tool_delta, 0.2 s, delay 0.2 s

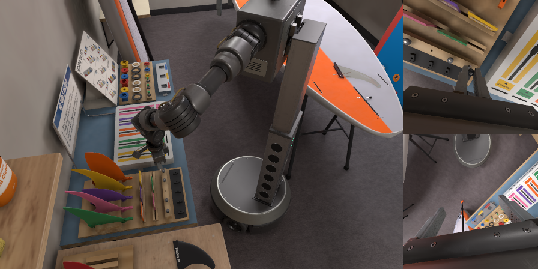R 100 597 1375, 0 100 0, -47 0 -88, 110. L -199 1022 780, 0 100 0, -38 0 92, 13. Base. Camera 1105, -1 73 68, 100 1 0

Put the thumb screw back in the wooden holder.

R500500500 L503457500500500535487 B500500500
